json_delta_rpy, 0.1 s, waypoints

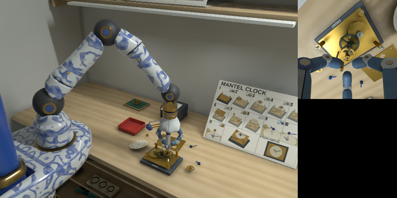R 353 -355 83, 0 -1 -100, 92 40 0, 21, tips 0 -19 132, 16 9 133, -16 9 132. Base. Camera -446 -791 766, 74 50 -45, 56 -83 0

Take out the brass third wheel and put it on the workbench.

{"arm": {"position": {"x": 0.1, "y": 0.1, "z": -29.6}, "rotation": {"roll": -0.3, "pitch": 0.3, "yaw": 0.4}, "thumb": {"thumb_x": 0.0, "thumb_y": 0.1, "thumb_z": -0.6}, "index": {"index_x": 0.1, "index_y": -0.1, "index_z": -0.3}, "middle": {"middle_x": -0.2, "middle_y": 0.2, "middle_z": 0.2}}}
